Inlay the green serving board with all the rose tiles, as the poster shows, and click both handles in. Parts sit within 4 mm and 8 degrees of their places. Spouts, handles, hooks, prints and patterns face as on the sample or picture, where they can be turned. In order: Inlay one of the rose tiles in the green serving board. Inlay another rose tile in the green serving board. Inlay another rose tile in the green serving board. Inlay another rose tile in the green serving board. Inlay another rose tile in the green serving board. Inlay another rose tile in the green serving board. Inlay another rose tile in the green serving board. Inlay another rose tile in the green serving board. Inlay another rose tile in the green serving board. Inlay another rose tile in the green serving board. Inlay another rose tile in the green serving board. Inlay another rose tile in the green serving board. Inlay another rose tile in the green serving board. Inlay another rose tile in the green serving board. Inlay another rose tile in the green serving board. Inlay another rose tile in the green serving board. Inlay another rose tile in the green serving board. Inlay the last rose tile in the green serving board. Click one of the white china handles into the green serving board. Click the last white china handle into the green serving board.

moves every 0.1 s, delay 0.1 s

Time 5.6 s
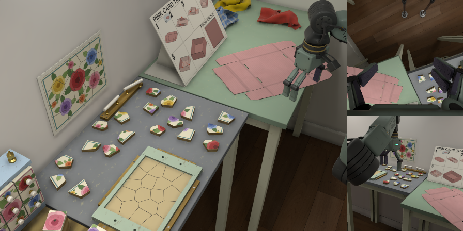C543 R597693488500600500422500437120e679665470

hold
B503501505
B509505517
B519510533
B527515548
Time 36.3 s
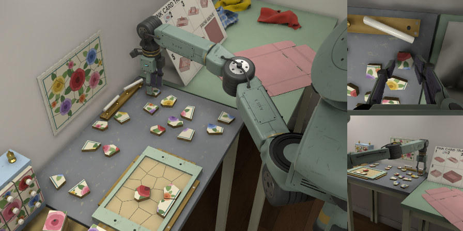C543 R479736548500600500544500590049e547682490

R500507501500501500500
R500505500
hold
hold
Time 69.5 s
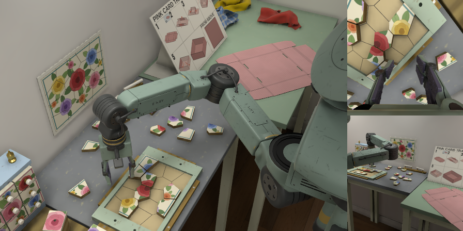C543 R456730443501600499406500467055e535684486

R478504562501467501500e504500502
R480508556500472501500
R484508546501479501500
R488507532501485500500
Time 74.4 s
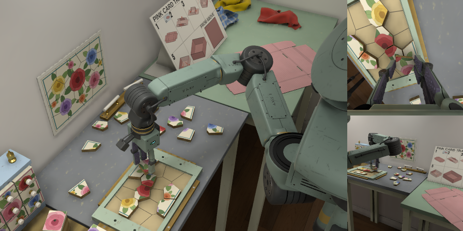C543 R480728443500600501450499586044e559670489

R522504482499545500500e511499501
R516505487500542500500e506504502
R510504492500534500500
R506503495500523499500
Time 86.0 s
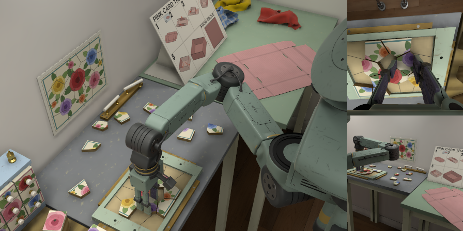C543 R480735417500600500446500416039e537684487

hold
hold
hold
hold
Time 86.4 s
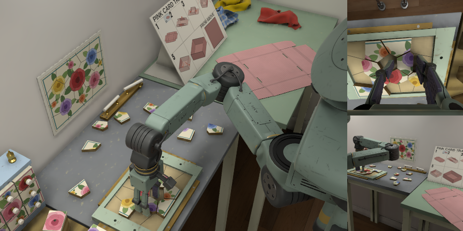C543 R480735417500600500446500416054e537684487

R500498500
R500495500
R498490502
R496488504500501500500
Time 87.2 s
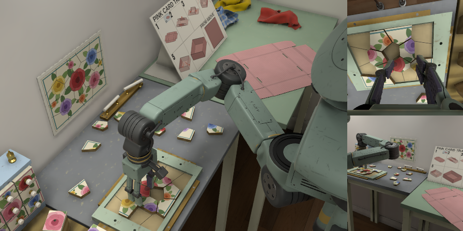C543 R473730426500600499435500424054e538682487

R458500549501532500500
R456500551501538500500
R456501551501541501500
R456501551501543501500
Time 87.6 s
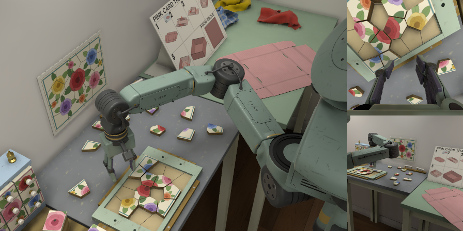C543 R455730447501600500406501466054e536680485

R456503550501540501500
R456505551501536501500
R459508547501529501500
R464508541501521501500
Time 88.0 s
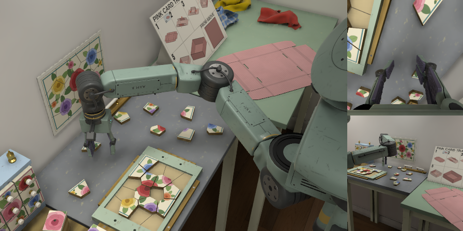C543 R438731468501600499401501516054e526681481

R473507530501514501500
R484505518501508501500
R492502508
hold
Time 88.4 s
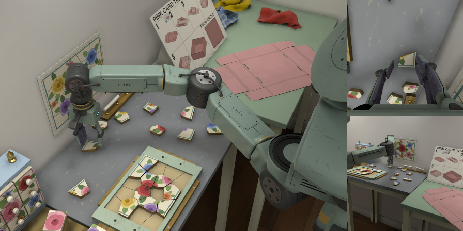C543 R430733477501600499405501530054e520682477

hold
hold
hold
hold
R499504500
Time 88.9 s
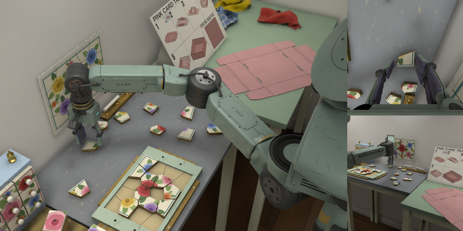C543 R430733477500600500404500530054e520682477

R499508500
R499511500
R499510500
R500507500
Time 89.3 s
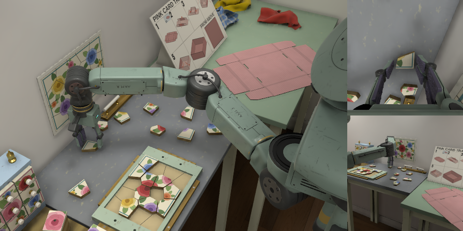C543 R430737477500600500404500530054e520684477

R500504499
hold
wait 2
R500500500500500500486
hold
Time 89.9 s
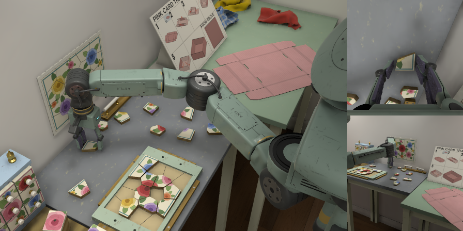C543 R430738477500600500404500530054e520684478

hold
hold
hold
hold
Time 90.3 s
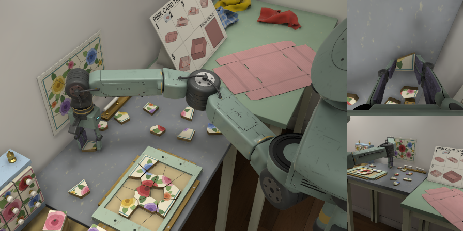C543 R430738477500600500404500530046e520684478

R500500500500500500493
R500500500500500500504
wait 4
R500495500
R500488500
R501481497500498500500
R504478492500495500500
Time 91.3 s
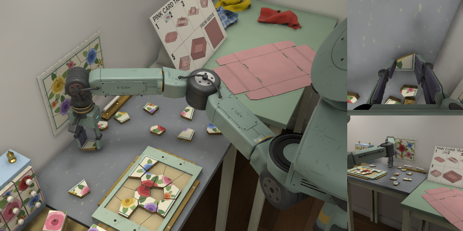C543 R430735477500600500404500529046e520682477

R510482478500488500500
R516487464500479500500
R522494452500469500500
R527498444500461499500
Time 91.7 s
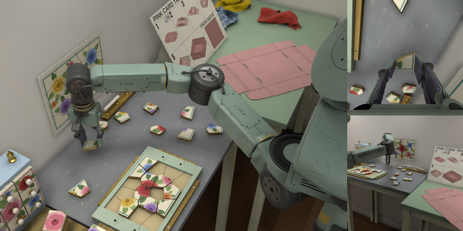C543 R434728466500600501400500508046e524679479

R529500439499456499500
R528501438499454499500
R528503438499455499500
R528505441499458499500
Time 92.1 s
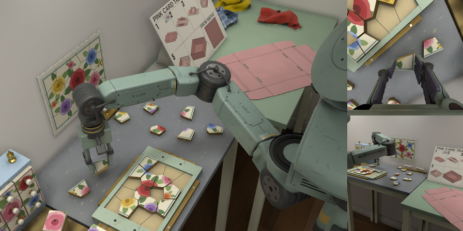C543 R445728441499600501414500448046e526679480

R526505445499463499500
R521505455499471499500
R513504470499482499500
R507503484500491500500
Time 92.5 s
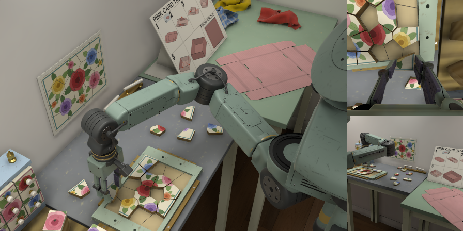C543 R455730420500600500448500415046e522681479

hold
hold
hold
R500500500
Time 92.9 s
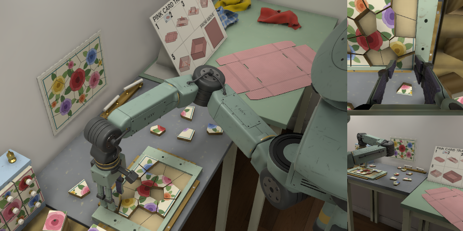C543 R456731418500600500452500412046e522681478

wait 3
R500501500
R499503499
R499505499
R500506500
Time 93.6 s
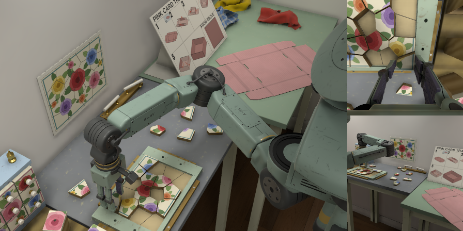C543 R456732418500600500452500412046e522682478

R500506500
R500507500
R500507500
R500505500
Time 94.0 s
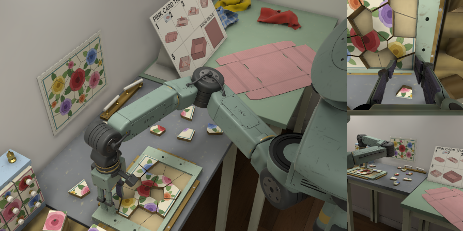C543 R456735418500600500452500412046e522683479

hold
R500501500
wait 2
R500500500500500500521
hold
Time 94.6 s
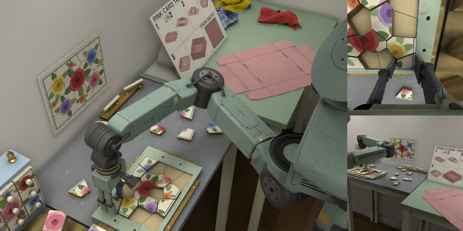C543 R456735418500600500452500412046e522683479

hold
hold
hold
hold
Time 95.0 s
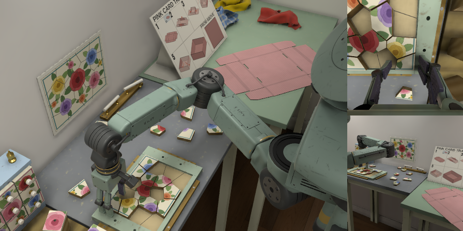C543 R456735418500600500452500412067e522683479

R500498500
R500494500
R499490501
R496488503
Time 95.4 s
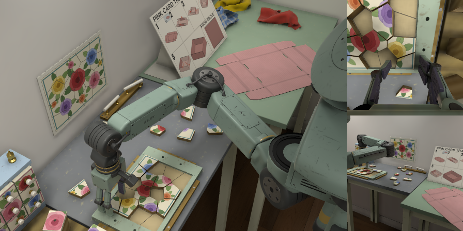C543 R455733418500600500452500412067e522682478

R488490507500499500500
R476494514
R463500521500498500500
R454505527500497500500
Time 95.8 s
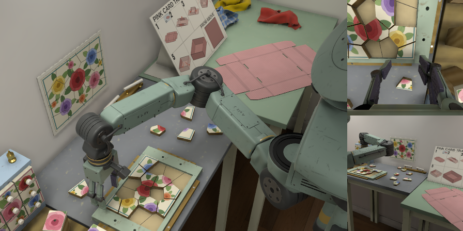C543 R446730423500600500453500412067e519681476

R454508527500496500500
R458508525500497500500
R469507518500498501500
R482505510
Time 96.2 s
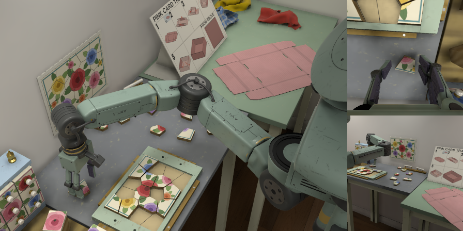C543 R430733433501600499457500410067e511684471

R492502505501499501500
hold
hold
hold
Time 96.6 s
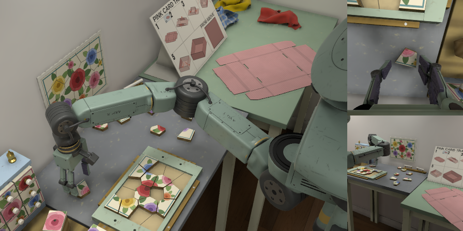C543 R428734435500600500458500409067e510684470

hold
hold
R500504500
R500508499500499500500
R500511499
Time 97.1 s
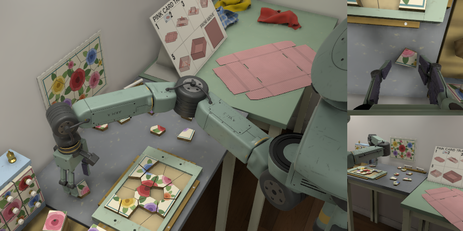C543 R428735435500600500458500409067e510685470

R500510500
R500507500
R500504500
hold
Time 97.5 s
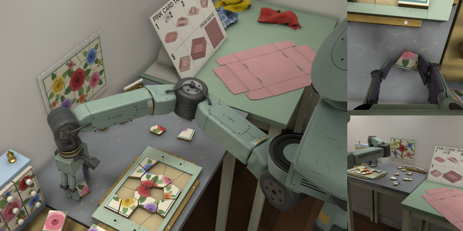C543 R428738435500600500458500409067e510686470

hold
hold
R500500500500500500486
hold
hold
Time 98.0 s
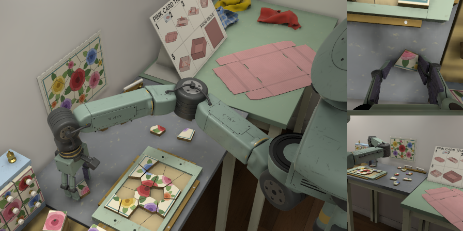C543 R428738435500600500458500409060e510686471

hold
hold
R500500500500500500493
R500500500500500500504
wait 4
R500494500
R500488500
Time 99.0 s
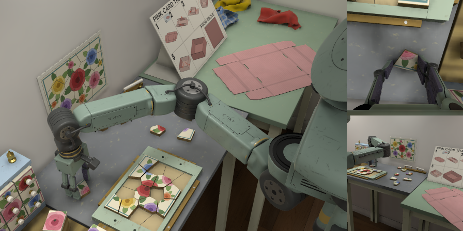C543 R428738435500600500458500409058e510686470

R502481500500501500500
R507479501500503500500
R518482504500507500500
R530488506500513500500e523496518
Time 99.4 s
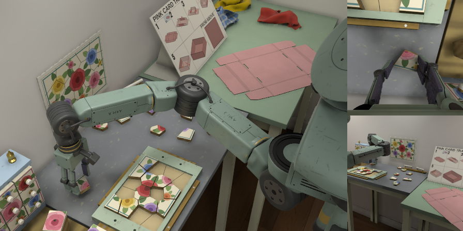C543 R430731435500600500456500410058e513682472

R545494510500522500500e534500526
R556498511499530499500e545498530
R563500513499537499500e553495530
R566500513499542499500
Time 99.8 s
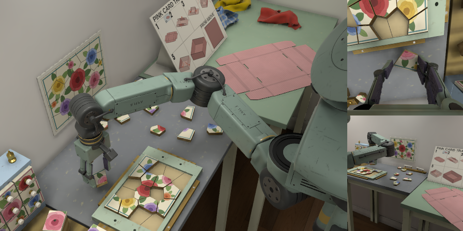C543 R449729438499600500428500430058e531681483

R567500513499545499500
R567501513499544499500
R565503513499540499500
R563504512499535498500
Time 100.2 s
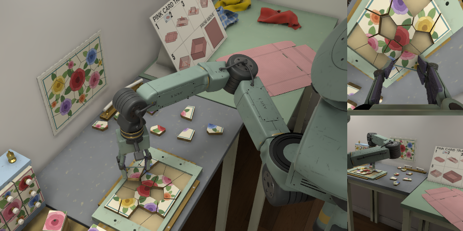C543 R477729443499600500401499485058e557678491

R551505509499527498500
R539505507500519499500
R525504505500511499500
R513502503500506499500
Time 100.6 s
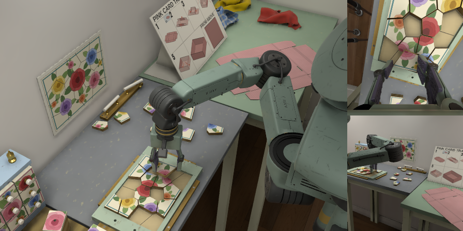C543 R496731447499600500402499520058e576678491

hold
hold
hold
hold
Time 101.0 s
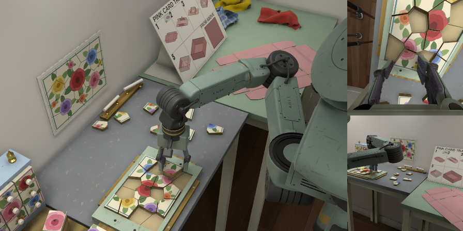C543 R498731447500600500403500523058e576677491

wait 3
R500501500
R500503500
R500505500
R500506500
R500506500
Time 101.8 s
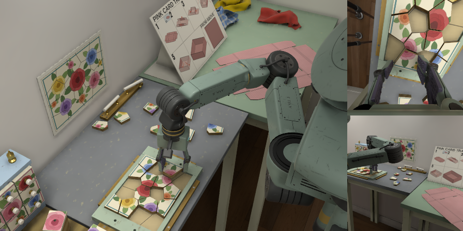C543 R498732447500600500403500523058e576678491

R500507500
R500506500
R500505500
R500503500
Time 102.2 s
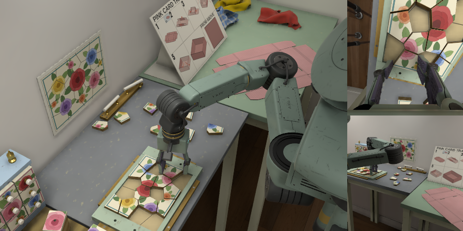C543 R498735447500600500403500523058e576679492

hold
hold
R500500500500500500510
R500500500500500500507
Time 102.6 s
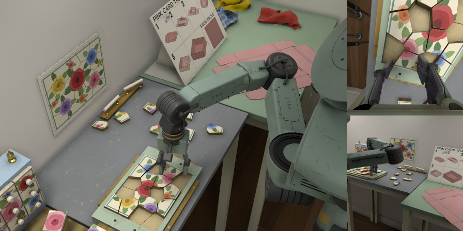C543 R498735447500600500403500523059e576680492

hold
hold
hold
R500496500
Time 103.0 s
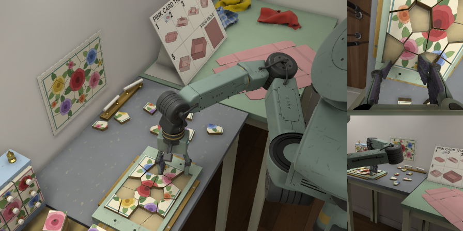C543 R498735447500600500403500523066e576680492

R500492501
R501488504
R502488511
R504491527
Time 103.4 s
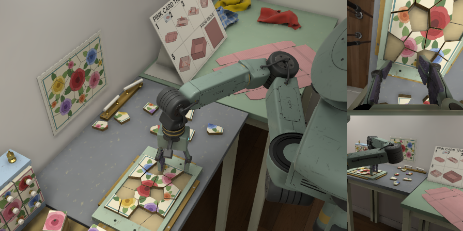C543 R498731449500600500403500523066e578678491

R507495544
R509498558
R511500563
R511501566
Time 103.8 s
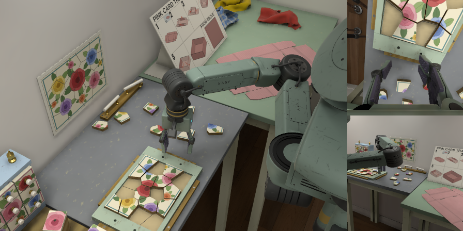C543 R502730471500600499403500523066e590682490

R511502566501499500500
R510504567
R511506567
R510507560
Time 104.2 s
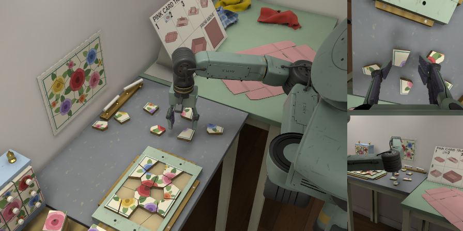C543 R507731498500600499402500522066e596686489

R509507553
R505504536
R503502520
R500501507
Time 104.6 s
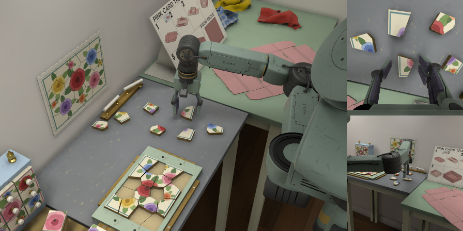C543 R510733514500600499402500522066e596687489

hold
hold
R500500500
hold
hold
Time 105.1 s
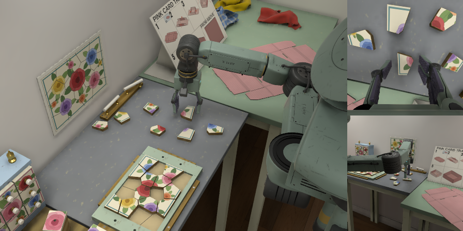C543 R510733514500600500402500522066e596687489

hold
R500504500500500500484
R500507501
R500510501
R499509500
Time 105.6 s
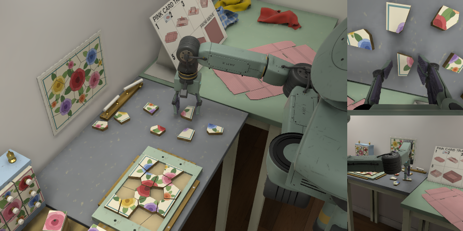C543 R510736515500600500402500522054e596688489

R499507500
R500504500
hold
hold
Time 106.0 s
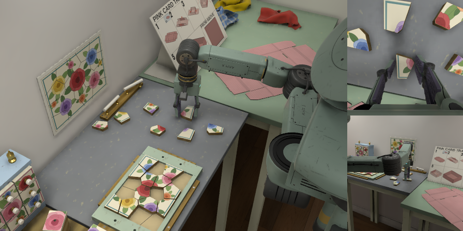C543 R510738515500600500402500522050e596689489

hold
R500500500500500500486
hold
hold
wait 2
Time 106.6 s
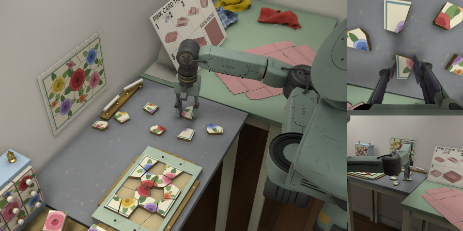C543 R510738515500600500402500522042e596689489

hold
R500500500500500500493
R500500500500500500504
hold
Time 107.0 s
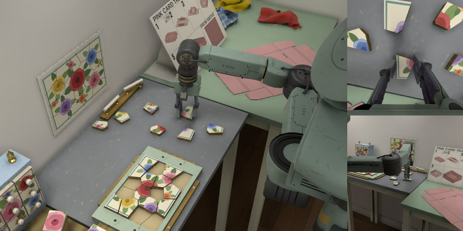C543 R510738515500600500402500522041e596689489

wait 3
R500494500
R500487499
R499481496
R499479490e500480497
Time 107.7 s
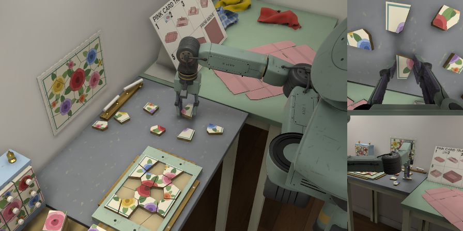C543 R510733514500600500402500522041e596687489

R498482476500502500500e502474495
R497487460500503500500e504480495
R495494446499504500500e502489497
R494498437499506500500e500491498
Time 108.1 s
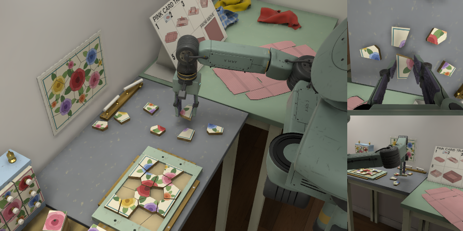C543 R508728499500600501403500525041e597679487

R493500433499508500500
R493500433499508500500
R494501433499509500500
R494501431499509500500
